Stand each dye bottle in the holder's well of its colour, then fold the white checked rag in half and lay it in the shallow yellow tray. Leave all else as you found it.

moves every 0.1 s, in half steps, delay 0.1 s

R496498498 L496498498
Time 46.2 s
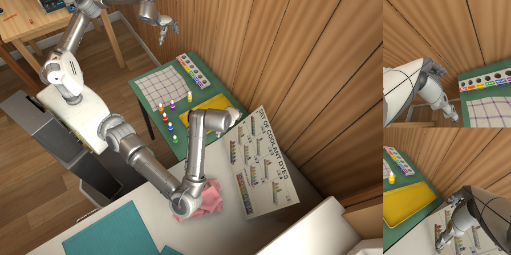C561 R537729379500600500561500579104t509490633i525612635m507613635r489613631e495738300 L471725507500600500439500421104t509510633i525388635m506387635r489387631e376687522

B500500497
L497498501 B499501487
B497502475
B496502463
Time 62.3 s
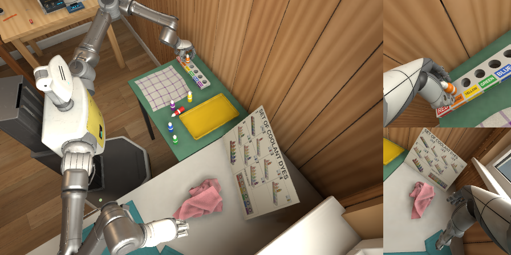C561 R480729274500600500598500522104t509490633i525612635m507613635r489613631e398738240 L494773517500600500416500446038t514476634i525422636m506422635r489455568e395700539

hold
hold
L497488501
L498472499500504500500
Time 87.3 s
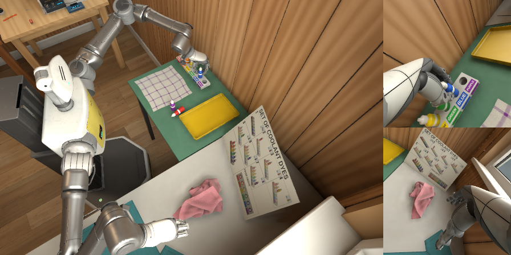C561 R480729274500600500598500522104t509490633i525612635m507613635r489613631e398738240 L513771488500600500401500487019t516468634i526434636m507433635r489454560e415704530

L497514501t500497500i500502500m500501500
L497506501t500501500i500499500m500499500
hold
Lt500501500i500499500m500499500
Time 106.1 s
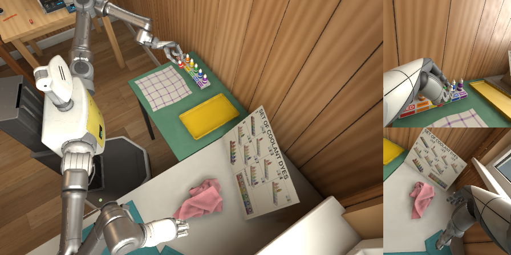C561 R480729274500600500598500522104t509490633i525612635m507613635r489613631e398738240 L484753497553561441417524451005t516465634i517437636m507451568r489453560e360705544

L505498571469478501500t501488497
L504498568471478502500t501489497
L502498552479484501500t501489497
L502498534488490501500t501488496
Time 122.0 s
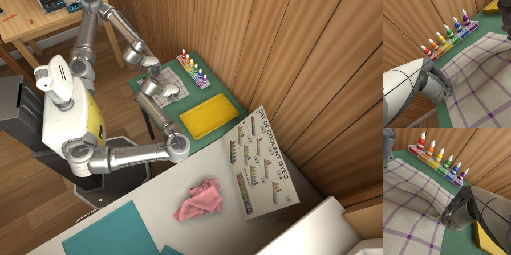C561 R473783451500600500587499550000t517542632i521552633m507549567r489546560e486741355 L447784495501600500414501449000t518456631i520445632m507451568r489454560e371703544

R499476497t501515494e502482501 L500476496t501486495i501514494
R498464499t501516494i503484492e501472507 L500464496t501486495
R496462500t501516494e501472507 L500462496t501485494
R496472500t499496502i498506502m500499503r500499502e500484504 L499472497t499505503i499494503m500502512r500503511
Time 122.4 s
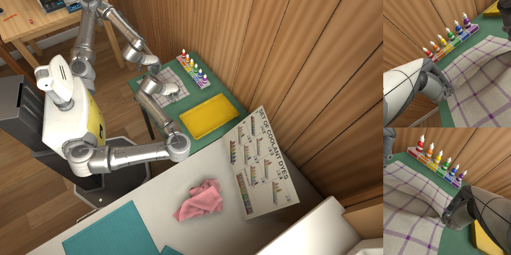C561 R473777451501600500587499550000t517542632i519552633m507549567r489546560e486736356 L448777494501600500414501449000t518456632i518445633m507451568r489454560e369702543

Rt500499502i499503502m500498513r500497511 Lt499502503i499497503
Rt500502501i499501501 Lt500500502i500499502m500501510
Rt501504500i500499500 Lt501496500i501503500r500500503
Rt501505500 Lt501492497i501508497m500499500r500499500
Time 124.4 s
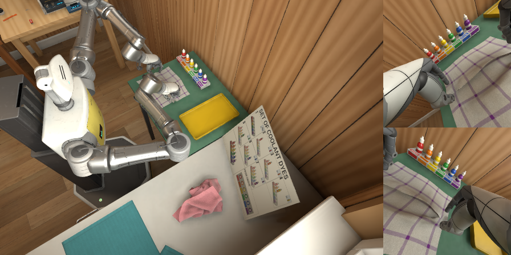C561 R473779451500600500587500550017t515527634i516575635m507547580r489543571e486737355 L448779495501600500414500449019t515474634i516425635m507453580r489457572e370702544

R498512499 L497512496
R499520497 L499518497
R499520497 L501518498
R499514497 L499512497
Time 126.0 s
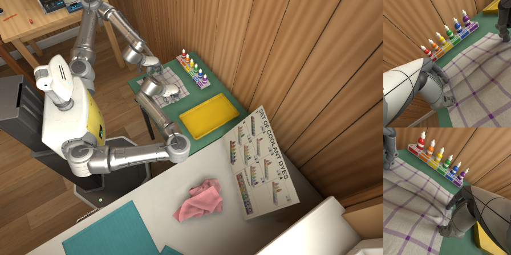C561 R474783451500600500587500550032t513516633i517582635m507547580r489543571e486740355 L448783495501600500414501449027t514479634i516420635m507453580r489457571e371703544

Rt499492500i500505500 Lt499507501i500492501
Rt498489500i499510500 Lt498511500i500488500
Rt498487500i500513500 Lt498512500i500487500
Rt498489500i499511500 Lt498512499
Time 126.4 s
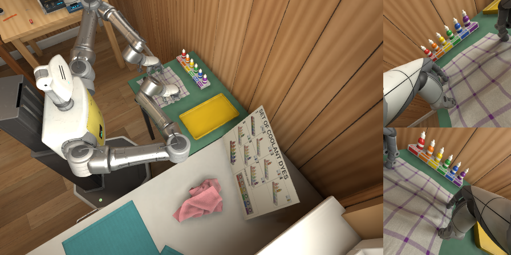C561 R474783451500600500587500550044t512509634i516591635m507547580r489543571e486740355 L448783495501600500414501449038t513485634i516410635m507453580r489457571e371703544

Ri500507500
Rt499497500i500499500 Lt500497500i500501500
Rt501511500i501488500m500500499r500500499 Lt501486499i501510499m500500498r500500498
Rt501521499i501479499m500500497r500500497 Lt502476498i501519499m500500496r500500497
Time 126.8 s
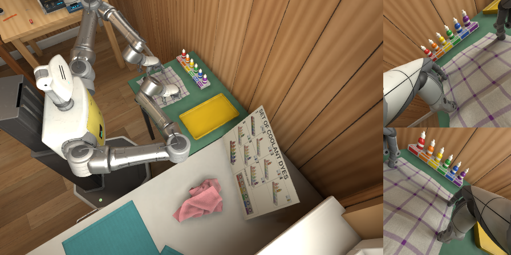C561 R473783451500600500587500550049t511505634i516593635m507547580r489543571e486740355 L448783495501600500414501449039t512487634i516409635m507453580r489457571e371703544

Rt502528498i502476498m500500496 Lt502473495i502523497r500500497
Rt501523498i501483498r500500497 Lt501482497i501516498m500500497r500500497
Rt500513498i500494499 Lt499494499i501507499
Rt498495501i499510502m500500501r500500501 Lt497510502i499493501m500500501r500500501
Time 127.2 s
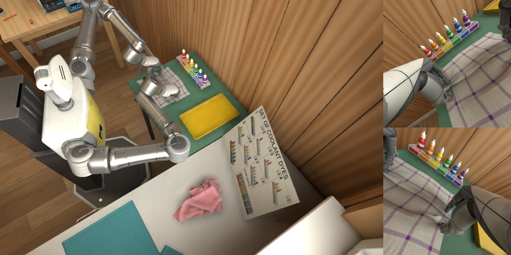C561 R473783451500600500587500550014t515528633i517570633m507547576r489544567e486740355 L448783495501600500414501449006t517463631i518429633m507453575r489456567e371703544

Rt496479502i499525503m500500502r500500503 Lt496523503i499482502m500500502r500500504
Rt496473501i499528501m500500502r500500504 Lt496526502i499479502m499500505r500500504
Rt496474499i500525499m500500503 Lt496522501i499480501r500500503
Rt497481498i500515498 Lt497516500i499484500
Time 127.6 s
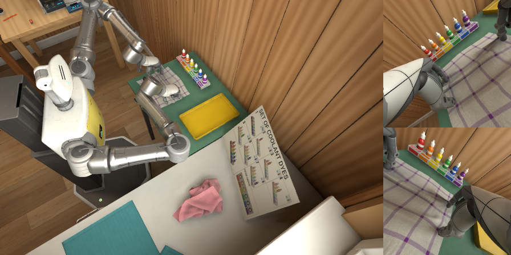C561 R473783451500600500587500550051t511506634i516599635m507547578r489543571e486740355 L448783495501600500414501449038t512488634i517414635m506453580r489457571e371703544

Rt498486498i500504500 Li499486500
Ri500498501 Lt500503500i500491500
Rt500498500i500496501 Li500492499
Rt501511502i500491501m500500499r500500499 Lt500494500i500502500
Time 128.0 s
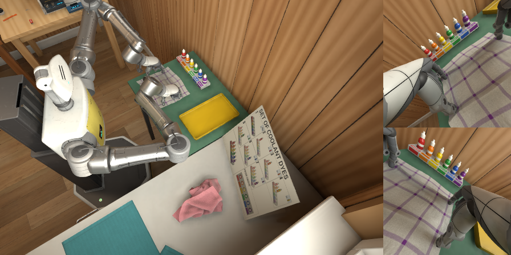C561 R473783451500600500587499550066t509493632i516603635m507547580r489544571e486740355 L448783495501600500414501449050t511495634i516405636m506453580r489457571e371703544

Rt501521502i500483501m500500497r500500497 Lt501486500i501513500m501500497r500500497
Rt501504501i500499500m500500501r500500501 Lt501477499i501522499
Rt500504500i500498500m500500501r500500501 Lt501477498i502523498m500500496r500500497
Rt500509500i501492500m500500499r500500499 Lt501485498i501516498m500500497r500500497
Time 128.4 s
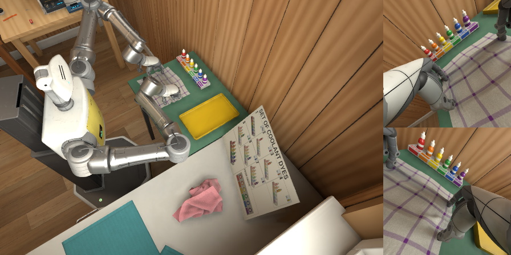C561 R473783451500600500587500550051t511504634i516596636m507547580r489543571e486740355 L448783495501600500414501449024t514477633i517422635m507453577r489457569e371703544

Rt500510500m500500496r500500497 Lt500492499i500508499m500500497r500500497
Rt500507500i500494500r500500497 Lt499497500i499502500m500500497r500500497
Rt500504500m500500497r500500497 Lt499499501i499500501m500500497r500499497
Rm500500497r500500497 Lm500500497
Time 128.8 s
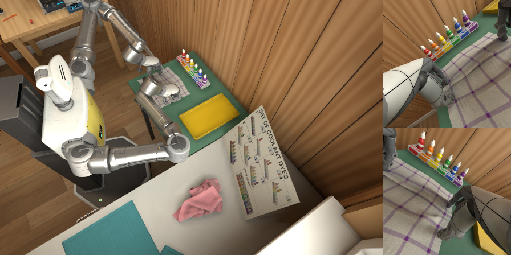C561 R473783451500600500586500550043t512509634i517590636m507547575r489544567e486740355 L448783495501600500414500449015t515472633i517428634m507453573r489456564e371703544

Rt500502500r500501497 Lm500499498r500499499
Rt500501500i500500499m500501499r500501499 Lm500499501r500500501
Rm500500501r500500501 Lm500500503r500500502
R498494499t500500499i500501500m500500503r500500502 L498494499m500500504r500500503
R498482499t500501500r500500503 L498482499t500501500m500500504r500500503
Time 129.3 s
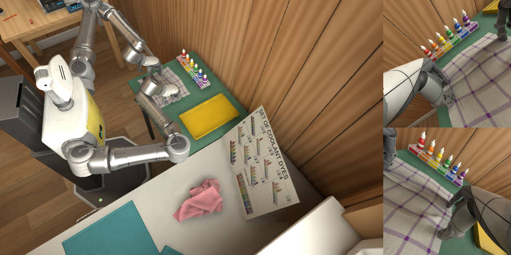C561 R473783451500600500586500550044t512509634i517590635m507547574r489544566e486740355 L448783495501600500414500450015t515472634i517428635m507453573r489456565e371703544

R505472503t500505500i500495500m500500502 L504472500
R515470509t501513499i501487499m500500499r500500501 L515470507i500499500m500500502r500501503
R527478517t500498500i500501500m500500504r500499504 L524478511t500502500i500498500m500500502r500501503
R534488522t500498500i500502500r500499503 L530488516i500497500m500500502r500501503
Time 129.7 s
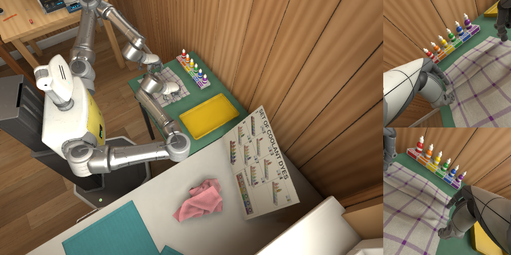C561 R476778452500600500587500550032t513517634i517582635m507547576r489544568e486737357 L450778496501600500414501449017t515473634i517427635m507453577r489456569e370702544

R536496523t500499500i499500500 L532496517m500500502r500500502
R536498523t501506500i499492500e498492508 L531498519m500500502
R533500520t502509500i500490500 L528500515
R527506517t502510500i500495500 L523506513
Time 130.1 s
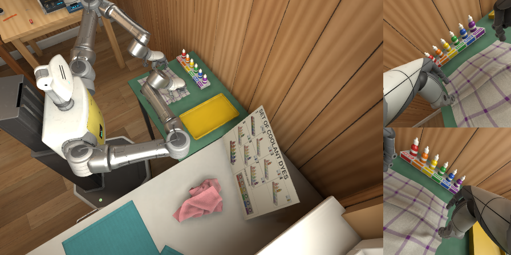C561 R485777458500600500587500550029t513518634i516580636m507547580r489543571e486735359 L458778501500600500414500449020t515474634i517424635m507453580r489457571e373702544

R519514511t500504500 L515514509
R509520504t500506499i501490498m500500499r500500499 L507518503
R500520500t500498500i500499500m499500500r500500501 L501520498
R499518497t500501500i500499500 L497518496
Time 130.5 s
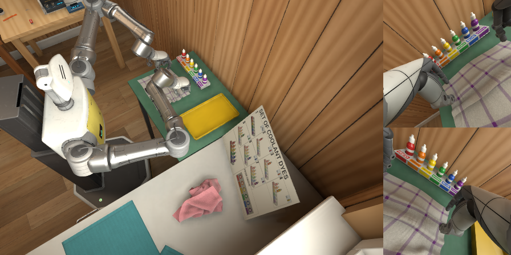C561 R487781460500600500587500550019t514525634i517573635m507547580r489543571e485737360 L460781502500600500414500449020t515474634i517424635m507453580r489456571e375704544

R499512497t500502500i500499500r500500501 L497512496
Rt501512498i501489498m500500498r500500497
Rt500502500i499501500m501500500r500500499 Lt500498500i500502500
R498500499t500503500i500498500 Lt501492499i501508499m500500498r500500498
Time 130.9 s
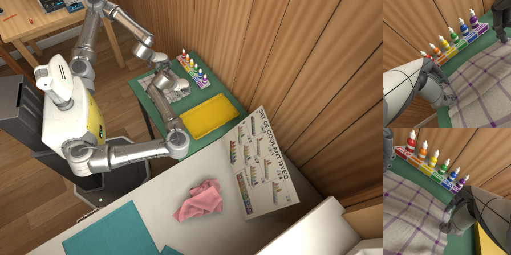C561 R487783460500600500587500550011t515530633i517569634m507547579r489543570e485739360 L460783502501600500414501449019t515474634i517424635m507453580r489456571e375704544

Rt500507499i500494499m500500498r500501498 Lt501486497i502513497m500500496r500500497
Rt500506499i501493499m500500496r500500497 Lt501487497i502513497r500500497
Rt500504499i500496499r500500497 Lt500493499i500506499m500500497r500500497
Rt499500500i499500500m500500497r500500497 Lt499501501i499498501m500500497r500500497
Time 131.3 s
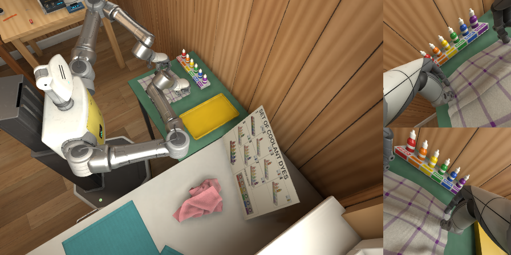C561 R487783460500600500587500550005t516535633i517565634m507547576r489544568e485739360 L460784502501600500414501449001t517462631i518436632m507453576r489456568e376704544

Rt499498501i499502501m500500497r500501497 Lt499504502i499496502m500500497r500500497
Rt499497501i499503501m500501498 Lt499504502i499496502m500500497r500500497
R503500499m500501500r500500501 L504498502t499504501r500499498
R509500504m500500502 L512500508t499503501m500500501r500499500
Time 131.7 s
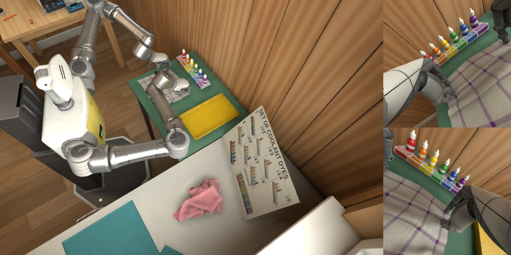C561 R487783460500600500587500550008t516534633i517567634m507547573r489544565e485739360 L460783502501600500414501449004t516464633i517434634m507453572r489456564e376704544

R513500506m500500503r500500503 L519500511m500500503r500500502
R516502508i500501501 L522500515m500500504r500500503
R518502508m500500502r500500502 L524502515r500500503
R518502508m500500502 L526502514m499500503r500500503
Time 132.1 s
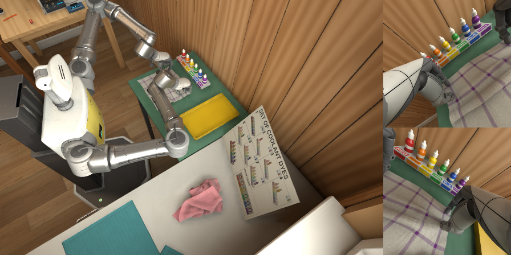C561 R490783462500600500587500550015t515527634i517569635m507547576r489544568e485739361 L464783505500600500414500449011t515469634i517433635m507453575r489456566e377705544

R515502509r500499501 L525502516i499498501
R514502509 L522502515
R511490505m499500501r500500501 L514490509m500500501r500500501
R504474502t501504500 L505474503m500500501
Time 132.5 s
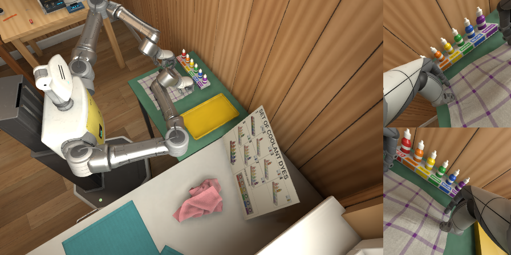C561 R493783464500600500587500550014t515528634i517568635m507547578r489543569e485738362 L469783508500600500414500449011t515470634i517433635m506453577r489456569e379705544

R485464489t500501500i500502500r500500501e504476497 L484464488t499500500i500498500m500500501
R462464473t499496500i499505500m500500501r500500501 L456464471t499505501i500495500m500500502r500501501e475482497
R444476463t499494500i499508500m500500502r500500501 L435476459t499508500i500493500r500501502e470482497
R435490459t499494500i499508500r500500501 L427490453t499508500i500493500
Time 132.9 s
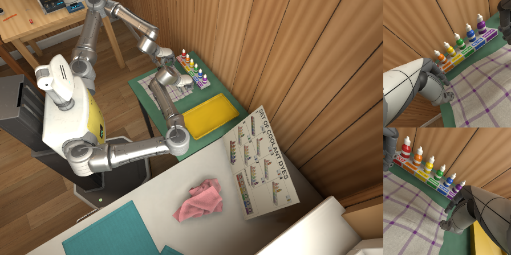C561 R489777461501600501587499550015t515528634i516571635m507547579r489544570e486734360 L463777504501600500414501449013t515470634i517428636m507453579r489457570e373702544

R444498463i500505500 L437498460r500500501
R458500472i500502500 L454500472
R475500484 L473500483
hold
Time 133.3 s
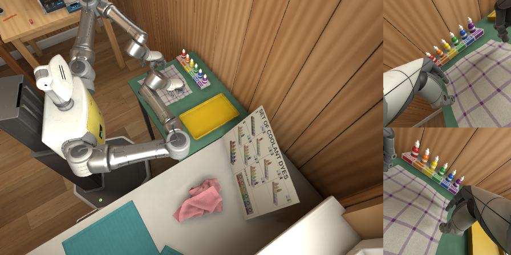C561 R478776454501600501587499550022t514524634i516578636m507547580r489544571e486735357 L451776497501600500414501449022t514476634i517423636m507453580r489457571e369701544

L497498496
hold
hold
R497498496
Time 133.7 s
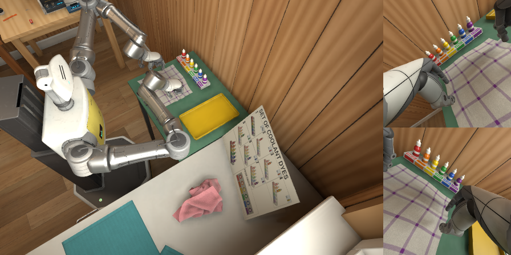C561 R478776454500600500587500550022t514524634i516578636m507547580r489544571e486735357 L451776497501600500414501449022t514476634i517423636m507453580r489457571e369701543

R499502497 L501500498
R506512501500496500500 L503510499501498498500
R512520503500494500500 L506520501501496498500
R514522502 L506522501503496499500
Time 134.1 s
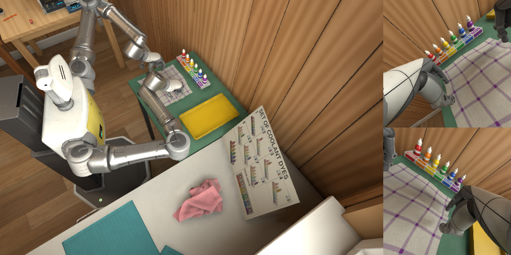C561 R479779455500600500585500552022t514524634i516578636m507547580r489544571e486737356 L452779497501600500415501448022t514476634i517423636m507453580r489457571e371702544

R510520502501496498500 L504522500503496499500
R504516502 L502518501
R500512500 L500512500
R499506497
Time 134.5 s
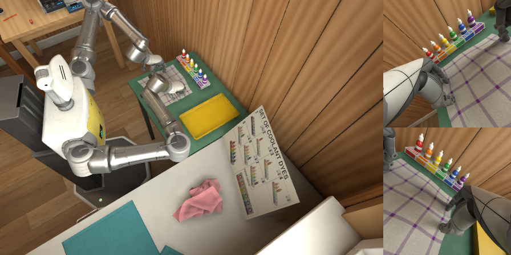C561 R481783455501600500584499554022t514524634i516578636m507547580r489544571e486739356 L453783498502600501416502447022t514476634i517423636m507453580r489457571e374704544

hold
hold
R498502499i500499500 L500502496t500499500i499501500
Rt501504500i500495500 Lt501495500i500505500
R498504499 L500504496
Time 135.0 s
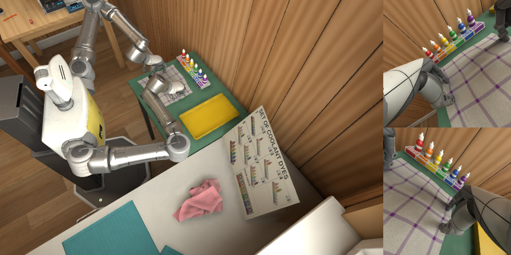C561 R481783455501600500584499554022t514524634i516577636m507547580r489544571e486740356 L453783497501600501415502447020t514475634i516425636m507453580r489457571e374704544

Ri500494500 Lt501495500i500506500
R498504499t501505500i500493499 Lt501495500i500506500
Ri501492499 Lt501495500
Rt501505500i501497499 L501504498t501494500
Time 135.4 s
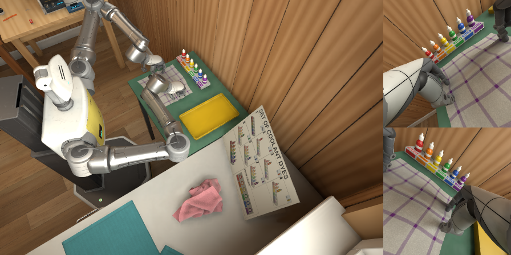C561 R481783455501600500584499554018t514526634i516573636m507547580r489544571e486740356 L452783497501600501415502447017t514474635i517430636m507453580r489457571e375704544

R498504499t501505500 Lt501493500
Rt501505500 Lt501496499i500503499
Rt500503499i499501500 Lt501488497i501511497m500500499r500500499
Rt501510498i500492499m500500499r500500499 Lt502480495i502517495m500500496r500500497
Rt502519495i502484496m500500496r500500497 Lt502478495i502516495
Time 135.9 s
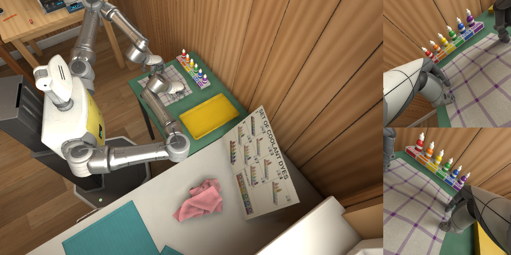C561 R480783455501600500584500554017t515527634i517573635m507547580r489544571e486740356 L452783497501600501415501447009t515471634i517438634m507453579r489457571e375704544

Rt502525492i503479493 Lt501486496i501508497m500500497r500500497
Rt502523493i502484494m500500497r500500497 Lt500495499i501502500m500500497r500500497
Rt500512496i501491497m500500497r500500497 Lt500498500i500500501m500500497r500500497
Rt500510497m500500497r500500497 Lt499500500i499498501m500500497r500500497
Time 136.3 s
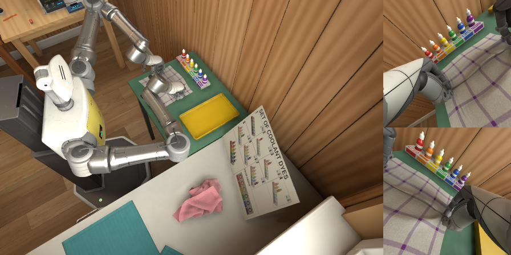C561 R480784456501600500584499554000t517542631i518559632m507547576r489544567e486740356 L453783497501600501415502447000t517461632i519445633m507453575r489457567e375704544

Rt500510497m500500497r500500497 Li499498501m500500497r500499497
Rt500513496i502489496m500500497r500501497 Lt500496499i500502499m500499498
Rt500514495i502488495m500500497r500501497 Lt500491498i501507498m500499498
Rt500514495i502487495m500500497r500501497 Lt501484495i502514494m500499498r500499498
